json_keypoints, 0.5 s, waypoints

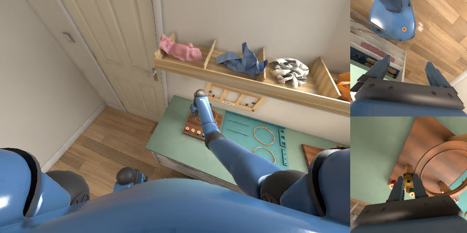R 622 -162 963, 0 0 -100, 28 -96 0, 26. L 161 212 946, 0 0 -100, 0 100 0, 94. Base. Camera 100 0 1735, 55 0 -84, 0 -100 0
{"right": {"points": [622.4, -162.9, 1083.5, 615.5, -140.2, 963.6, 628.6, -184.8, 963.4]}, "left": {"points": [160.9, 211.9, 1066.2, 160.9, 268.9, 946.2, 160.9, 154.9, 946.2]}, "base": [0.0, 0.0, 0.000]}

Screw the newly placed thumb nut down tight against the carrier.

{"right": {"points": [622.7, -162.8, 1083.2, 611.4, -136.4, 963.3, 633.2, -188.5, 963.1]}, "left": {"points": [161.0, 211.8, 1066.2, 160.9, 268.8, 946.2, 160.9, 154.8, 946.2]}, "base": [0.0, 0.1, 0.000]}
